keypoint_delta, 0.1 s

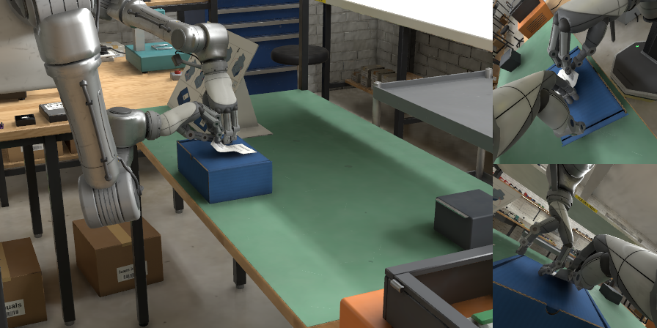R -88 570 1736, 66 68 31, 66 -73 21, 0, tips 18 46 133, 26 55 135, 7 59 134, -12 51 129. L -88 594 1832, -11 97 23, -41 -25 88, 49, tips 13 -18 134, 25 -83 135, 6 -84 135, -12 -85 132. Base. Camera 1477, -1 35 94, 100 2 0

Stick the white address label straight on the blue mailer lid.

R509490503503495503503494502t493525488i496484492m499492495r500500500 L500502500498498506502501498t500500500i500499500m500500500r500500500 B500500500
